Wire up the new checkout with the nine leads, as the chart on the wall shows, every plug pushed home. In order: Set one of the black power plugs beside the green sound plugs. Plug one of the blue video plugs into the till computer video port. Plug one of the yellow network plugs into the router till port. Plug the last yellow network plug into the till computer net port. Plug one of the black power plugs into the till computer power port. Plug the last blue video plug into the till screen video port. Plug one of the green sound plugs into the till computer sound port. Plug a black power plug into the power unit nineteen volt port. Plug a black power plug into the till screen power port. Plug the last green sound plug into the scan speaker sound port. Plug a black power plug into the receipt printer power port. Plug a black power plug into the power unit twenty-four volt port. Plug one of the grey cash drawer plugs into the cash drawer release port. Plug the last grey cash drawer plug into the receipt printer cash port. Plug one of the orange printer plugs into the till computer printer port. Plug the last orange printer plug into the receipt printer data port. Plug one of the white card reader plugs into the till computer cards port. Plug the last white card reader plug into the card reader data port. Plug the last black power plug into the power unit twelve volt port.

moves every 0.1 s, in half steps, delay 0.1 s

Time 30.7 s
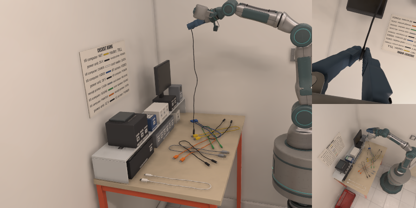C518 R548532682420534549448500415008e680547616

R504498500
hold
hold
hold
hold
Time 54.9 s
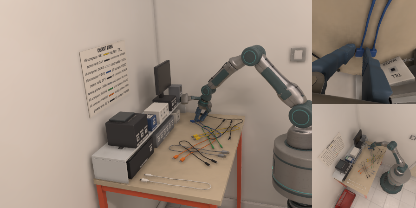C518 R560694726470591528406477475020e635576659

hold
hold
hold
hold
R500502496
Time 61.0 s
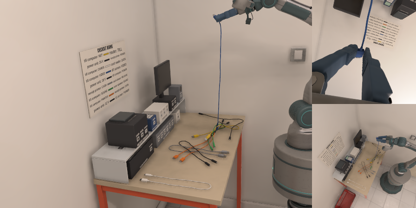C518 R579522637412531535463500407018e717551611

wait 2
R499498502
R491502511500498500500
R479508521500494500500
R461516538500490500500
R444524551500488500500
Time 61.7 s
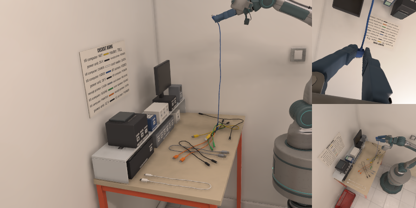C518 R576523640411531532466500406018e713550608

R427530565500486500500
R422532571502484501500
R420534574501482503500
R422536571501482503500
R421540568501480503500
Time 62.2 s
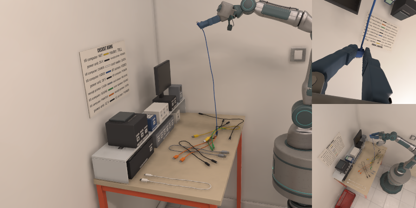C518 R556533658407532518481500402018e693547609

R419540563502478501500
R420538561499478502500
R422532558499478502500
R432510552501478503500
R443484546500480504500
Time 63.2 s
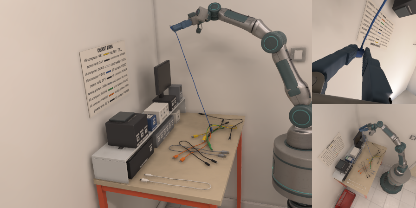C518 R525532682405530486514500401018e652558640

R501488498
R500494496501500503500
hold
hold
hold
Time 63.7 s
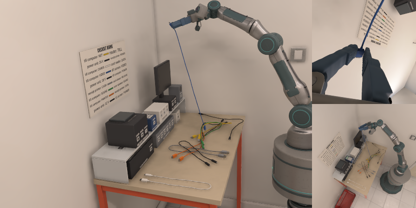C518 R525530683405528486515500401018e651558641

hold
hold
hold
hold
hold
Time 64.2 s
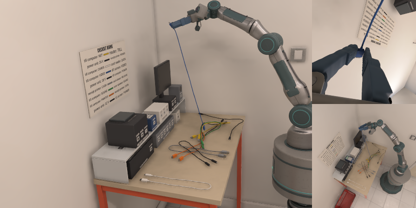C518 R525530683405528486515500401018e651558641

hold
hold
hold
hold
R505498496
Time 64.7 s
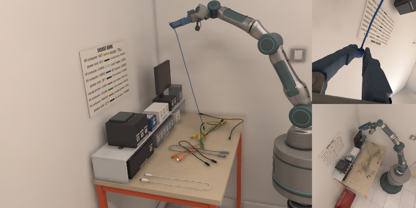C518 R525530683405528486515500401018e651558641

R506500494
R513508489500504500500
R523520483500508500500
R539536471501514498500
R554550461500518496500
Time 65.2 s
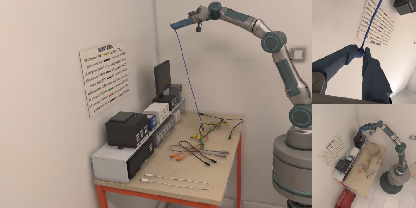C518 R528533680405528489511500401018e661553632

R565564454500522496500
R571570450501524494500
R577572449499526493500
R579566448499526493500
R583558445499528493500
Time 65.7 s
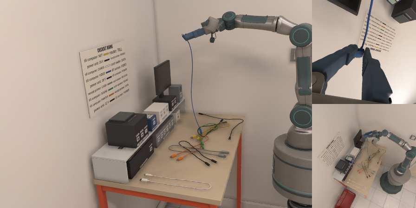C518 R545550668405530510490500401018e689547611

R585550446499528493500
R580540451498524495500
R572534457497520496500
R557524468497516496500
R540516477499512497500
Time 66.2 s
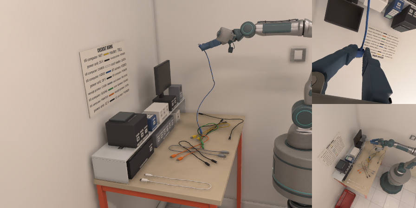C518 R566562655411533531467500405018e713550603

R524510486499508497500
R511502492
R515480490
R524450481
R539380467
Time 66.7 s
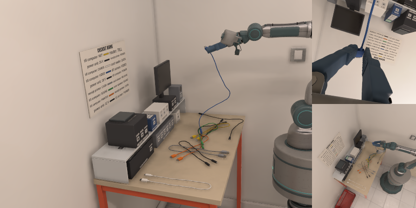C518 R571561652412534534464501407018e718552603

R549308456
R555280450
R542324462
R524382477
R509442489
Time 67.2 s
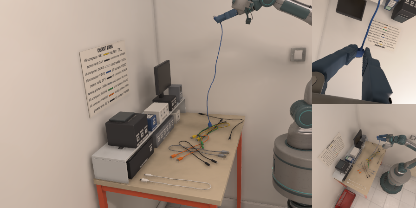C518 R582516642413535534464500407018e713550608

R502488497
R500534500
R501562498
R503558499
R503540499
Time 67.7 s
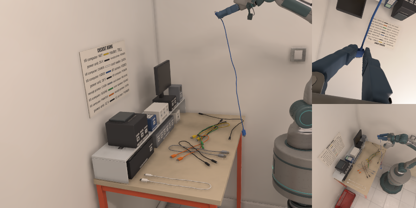C518 R582523641412534534464501407018e718552608

R501520498
R501506498
hold
hold
hold
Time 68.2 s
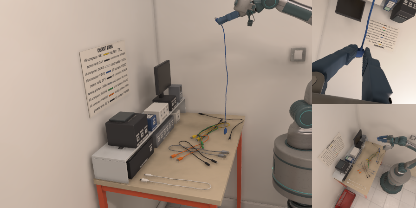C518 R582526641412534534464500407018e719552607

hold
R502498501
hold
hold
hold
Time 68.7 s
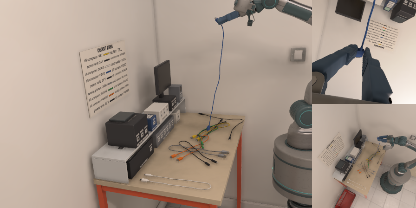C518 R582526641412534534464500407018e719552607

hold
hold
hold
R501498498
R498498495
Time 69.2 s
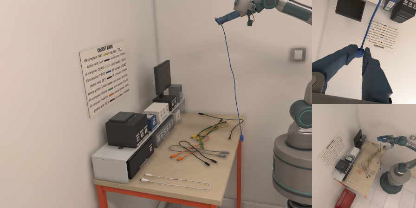C518 R582526641412534534464500407018e719552607

R493496484
R484494471
R471492449501500503500
R460490432
R452488418501500503500
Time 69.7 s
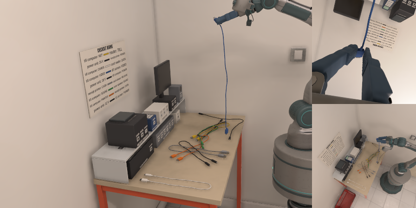C518 R576525632412533535463501407018e715551613

R447488411501498503500
R446488408
R449490407501498503500
R451492407
R451496407501498503500
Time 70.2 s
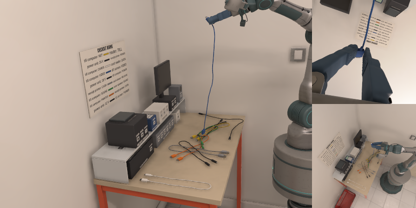C518 R563523611412532535463501407018e696547615

R451498407
R453500408
R453500408
R453498408
R453498408
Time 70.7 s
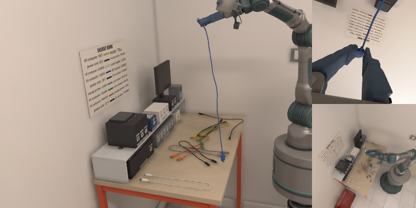C518 R549523584412532535464501407018e676548605

R455500409
R456506414
R459514422500500500500
R468532439497500496500
R475552459497500494500
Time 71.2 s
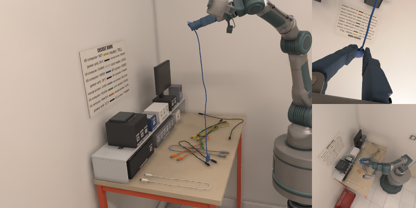C518 R537526563412533535463501407018e658554589

R479570484494498490500
R477584501494498485500
R466590516494500483500
R457590520494500483500
R448586524495500484500
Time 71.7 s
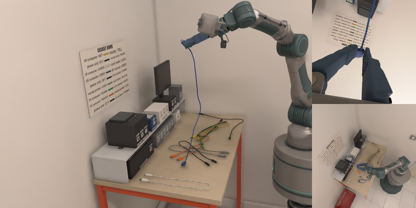C518 R527549562417545533464500407018e654555589

R447580525494500485500
R446580527494500485500
R446580527494500485500
R444582526494500485500
R444580526493500487500
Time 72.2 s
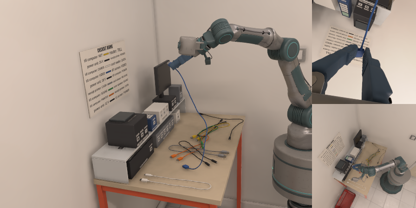C518 R514569568423557531463501407018e643560589

R448580528493500487500
R452580533494500485500
R463580539496500486500
R472582546495498488500
R486580554494500490500
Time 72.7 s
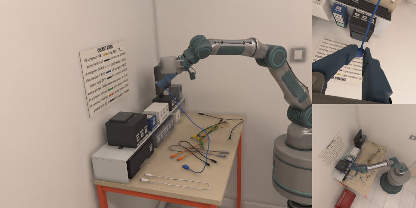C518 R500591576431567528463501407018e632566592

R497580560494500490500
R504580562494500490500
R510580565494500490500
R517576569492500489500
R523572570491500488500
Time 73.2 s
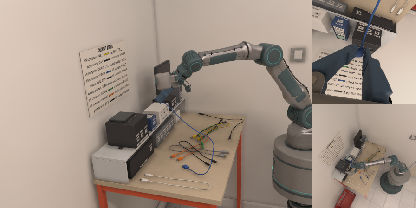C518 R500614592438575523464499407018e633564600

R529570571490500490500
R532572570490500490500
R532570570490500490500
R532570570488500489500
R532572570488500489500
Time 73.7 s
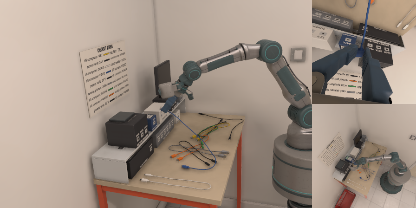C518 R506633610445582516464494407018e636562609

R532572570487498490500
R532570570489498491500
R534570571490498490500
R532570570490500490500
R529570571489500491500
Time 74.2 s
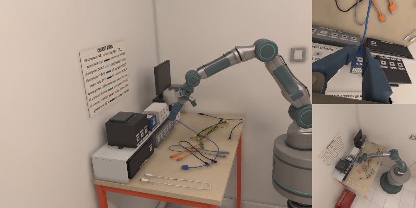C518 R514653629452588505465487407018e634563618

R525568574488498493500
R523568574486498492500
R516568575488498493500
R507566570489498496500
R498562561490500497500
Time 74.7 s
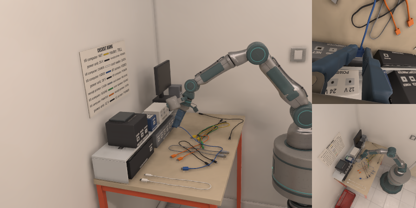C518 R519671648458591494465478409018e627570630

R491558550494500499500
R489546533497500501500
R489530519
R493514508
R498504503500500500500
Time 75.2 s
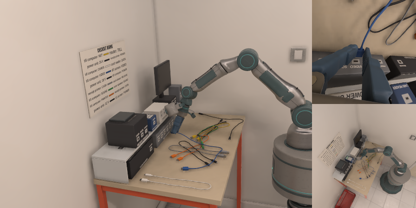C518 R516684657459591490465474410018e620577636

hold
hold
hold
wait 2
R497498501
R491498504499498502500
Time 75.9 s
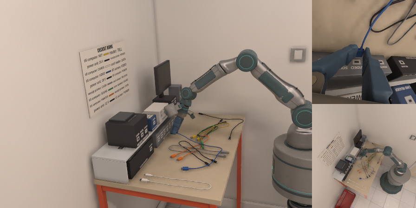C518 R516685658459591490465474410018e620577636

R482498508
R475498511501498503500
R477500508501498503500
R481500505
R489500503
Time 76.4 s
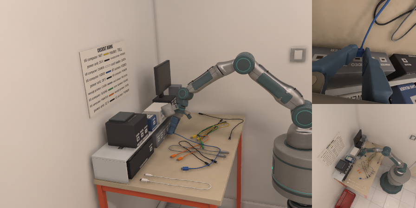C518 R510685660458590489467474409018e616581638

R492500502499500502500
R495498502
R496498503
R496498503
R496498503
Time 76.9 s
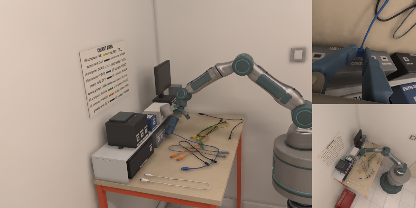C518 R509685660457590488467473409018e615583638

hold
hold
R496498503499500502500
R495498502496500503500
R494498503495500504500
R494496503495498504500
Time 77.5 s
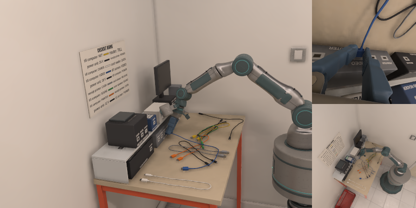C518 R508685660457589486468470410018e615583639

hold
hold
R492498502
R491498504503500502500
R485498506506500501500
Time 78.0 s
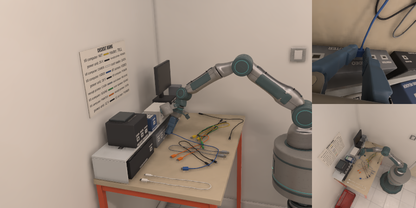C518 R508685660457589485468469410018e615584640

R483498506507500499500
R488498505
hold
R494498503503500504500
R496498503
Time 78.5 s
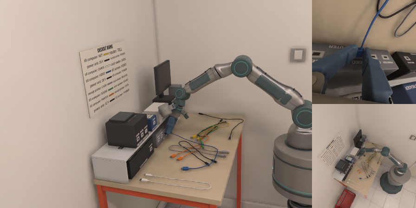C518 R507685661458590488468473409018e614585639

hold
hold
R500498500
R503498499
R505498498
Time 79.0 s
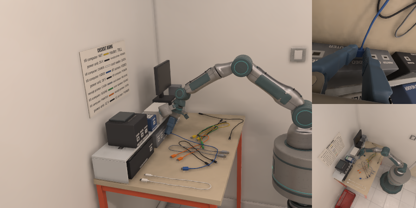C518 R507685661458590488468473409018e614584639

hold
hold
R505498498500500500510
R505498498500500500509
hold
hold
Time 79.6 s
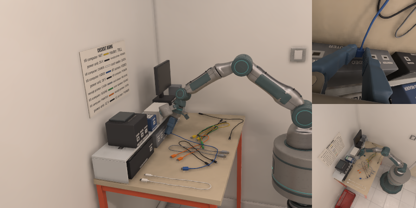C518 R507685661457590488468473409027e615583639

R502494501
R506480501
R513466501500500500540
R524462502500500500540
R532470504501500498540
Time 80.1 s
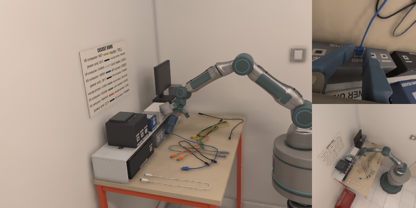C518 R509681661457590489468473409028e618580638

R551482508505500496540
R570492509508500493531
R596496512509502491500
R613496515511502488500
R621496517512500486500
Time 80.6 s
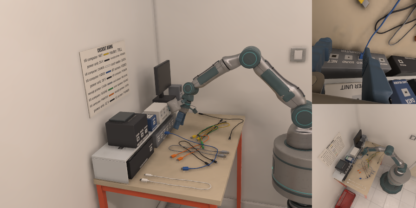C518 R527678663461592494466480408090e630569636

R622498515514500487500
R622498515512500486500
R622498515512502486500
R613498515511502488500
R598498513510502490500
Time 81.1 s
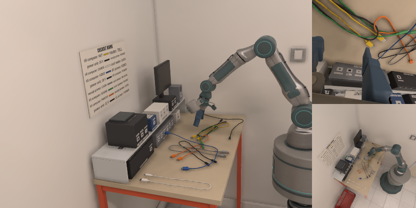C518 R560678667472596506464495407090e647558631

R570498509508500490500
R543498505504500493500
R520498502
hold
hold
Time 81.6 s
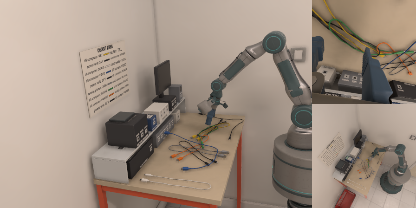C518 R571678669476597509464500407090e652555630

hold
hold
R498498499501494498460
R493500501499484497460
R486500501498468495460
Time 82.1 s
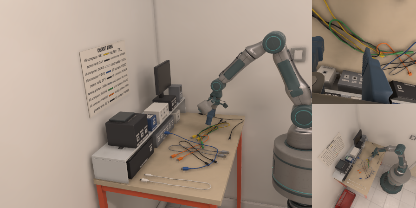C518 R570678669477597509467500406087e651556630

R480500503499454493460
R476502503499442490460
R473502503499438490460
R472504505501436489469
R472502505503436490500
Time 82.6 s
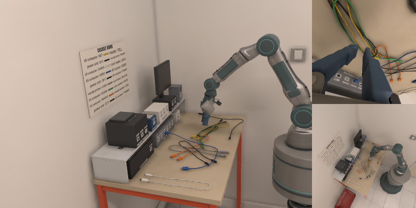C518 R564679670483599498513500401003e643561635

R473502503503436490500
R472502505503436490500
R472502505506436490500
R471502507508436490500
R472504505508438493500
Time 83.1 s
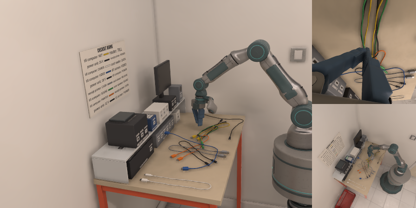C518 R556680672496600495571499429000e632568639

R474506506509440496500
R478518506508450498500
R484530505506462497500
R490542501504478497500
R496542500
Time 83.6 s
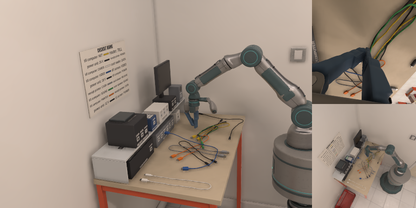C518 R550686673501600500592499462000e625574640

R502536501502498501500
R503524499
R503514499
R503508499
hold
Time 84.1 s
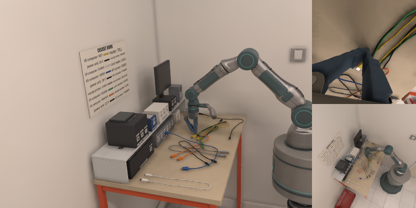C518 R550694673501600501593500464000e622576640

hold
hold
hold
R506498497
R520498493
R533496486
